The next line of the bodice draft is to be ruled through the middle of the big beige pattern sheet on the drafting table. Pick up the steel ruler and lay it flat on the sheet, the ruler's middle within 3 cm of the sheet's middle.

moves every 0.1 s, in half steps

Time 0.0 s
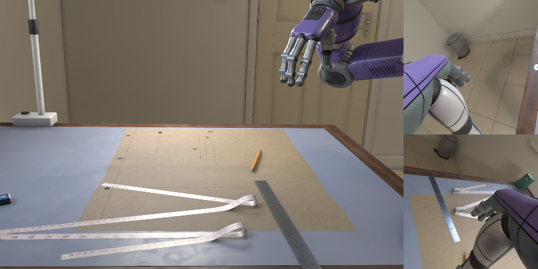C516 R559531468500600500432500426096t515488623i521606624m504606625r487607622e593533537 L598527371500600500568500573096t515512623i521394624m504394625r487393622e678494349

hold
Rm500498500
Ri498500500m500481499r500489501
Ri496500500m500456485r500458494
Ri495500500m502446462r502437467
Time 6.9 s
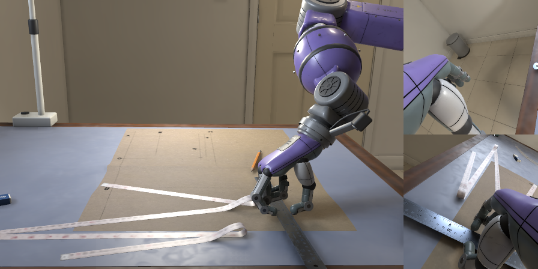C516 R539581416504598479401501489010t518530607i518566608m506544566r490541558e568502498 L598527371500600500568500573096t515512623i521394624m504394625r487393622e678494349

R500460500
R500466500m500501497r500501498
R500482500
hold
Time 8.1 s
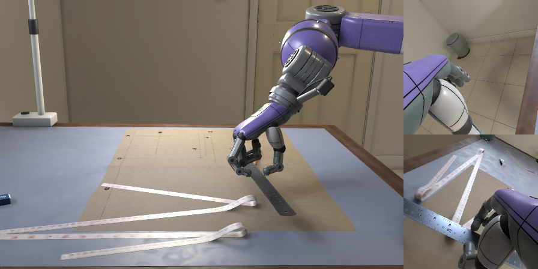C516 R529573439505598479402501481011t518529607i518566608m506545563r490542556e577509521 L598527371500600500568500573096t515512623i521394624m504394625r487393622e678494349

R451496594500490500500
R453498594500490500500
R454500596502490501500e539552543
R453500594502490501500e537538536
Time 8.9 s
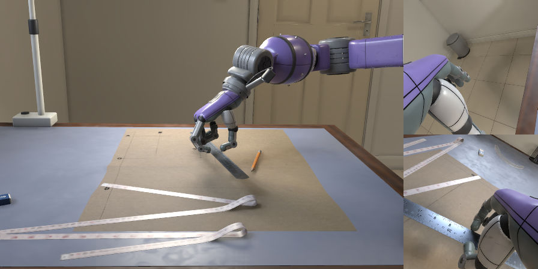C516 R511575476508598480405501470011t518529607i518565608m506545563r490542556e591528537 L598527371500600500568500573096t515512623i521394624m504394625r487393622e678494349

R482542538
R491540521
R496530507501500502500
R498520501
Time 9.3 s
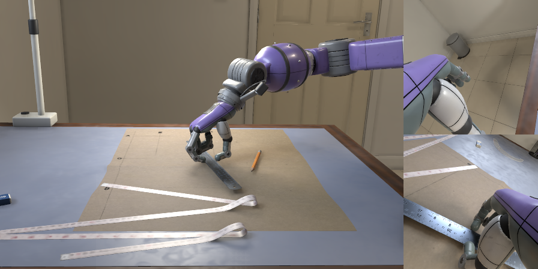C516 R509583480507598480405501470011t518529607i518565608m506545563r490542556e592529537 L598527371500600500568500573096t515512623i521394624m504394625r487393622e678494349

R500514500
R500508500
hold
hold
Rt500509496i501491496r500501500
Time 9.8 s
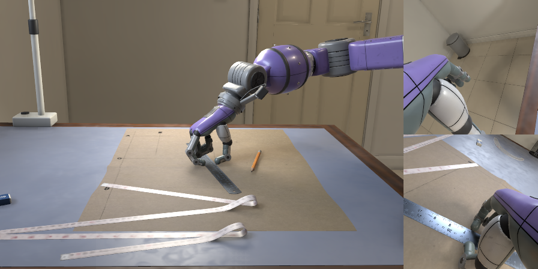C516 R509584480507598480405500470011t518530607i518566608m506545563r490542556e592529537 L598527371500600500568500573096t515512623i521394624m504394625r487393622e678494349

Rt500503499i500497499r500501500
Rt500499500i500501500r500499500
R500500500t500498500r500499500
Rt500497501i500502500
Rt499495500i499505500m500499503r500499502
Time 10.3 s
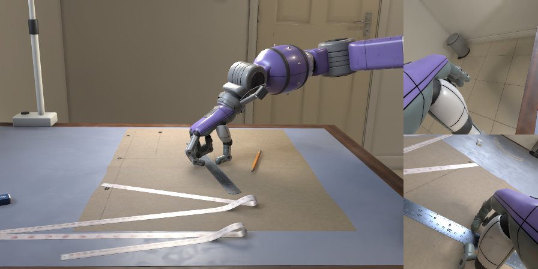C516 R509584480507598480405500470014t518528607i518567608m506545563r490542556e592529537 L598527371500600500568500573096t515512623i521394624m504394625r487393622e678494349

Rt499493501i499506500m500500506r500499505
Rt499493500m500500506r500499505
Rt499496499m500500506r500499506
Rm500499505r500499505
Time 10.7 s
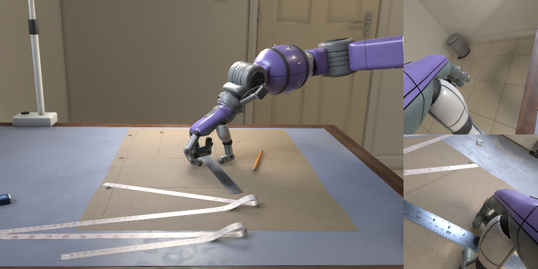C516 R509584480507598480405501470023t517521607i517572608m506544571r490540563e592529537 L598527371500600500568500573096t515512623i521394624m504394625r487393622e678494349

R500498500i499500499r500500504
R500494500t500501500m500500502
R500486500
R502470499
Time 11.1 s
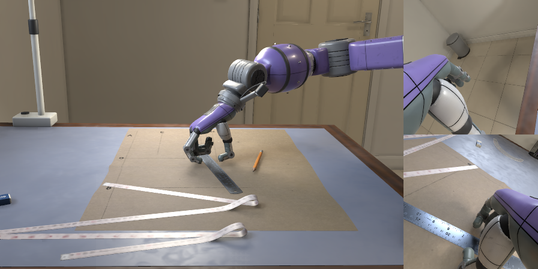C516 R510582480507598480405501470022t517521606i517572607m506544574r490540566e592529537 L598527371500600500568500573096t515512623i521394624m504394625r487393622e678494349

R504454499
R513436501
R521420500
R535416501
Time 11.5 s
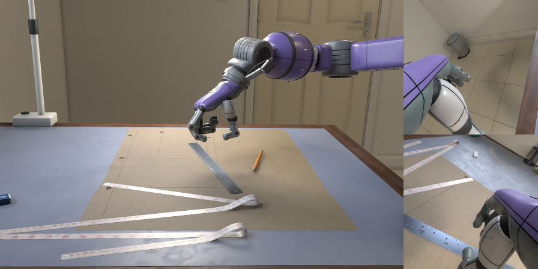C516 R513568480506598480405500470022t517521606i517573607m506544574r490540566e594530539 L598527371500600500568500573096t515512623i521394624m504394625r487393622e678494349

R546424500
R546442502
R540460501
R525480501
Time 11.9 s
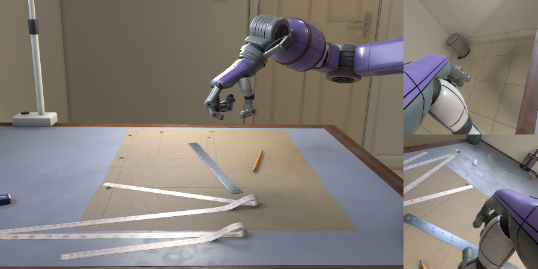C516 R521557480506598480405500470022t517521606i517573607m506544574r490540566e598533541 L598527371500600500568500573096t515512623i521394624m504394625r487393622e678494349

R510492499
hold
hold
hold
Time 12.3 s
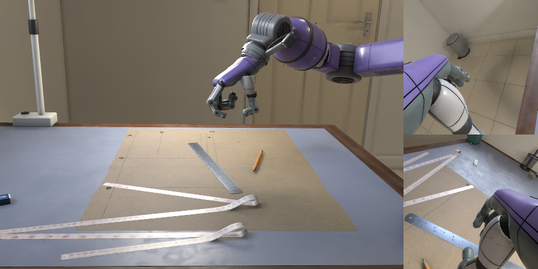C516 R522557480507598480405500470022t517521606i517573607m506544574r490540566e598533541 L598527371500600500568500573096t515512623i521394624m504394625r487393622e678494349

hold
hold
hold
hold
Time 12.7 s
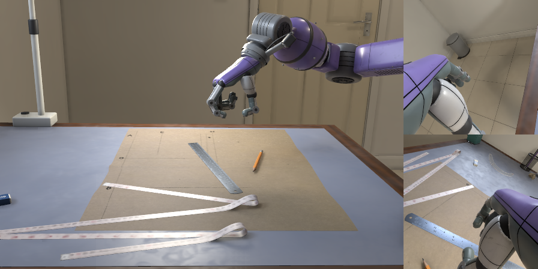C516 R522557480507598480405500470022t517521606i517573607m506544574r490540566e598533541 L598527371500600500568500573096t515512623i521394624m504394625r487393622e678494349

hold
hold
hold
hold
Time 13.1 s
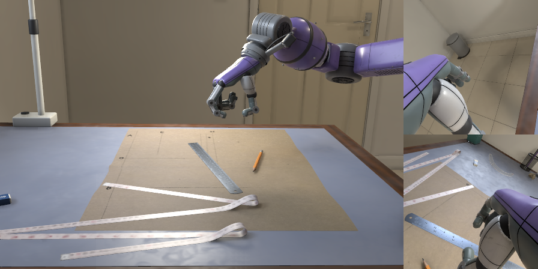C516 R522557480507598480405500470022t517521606i517573607m506544574r490540566e598533541 L598527371500600500568500573096t515512623i521394624m504394625r487393622e678494349

done
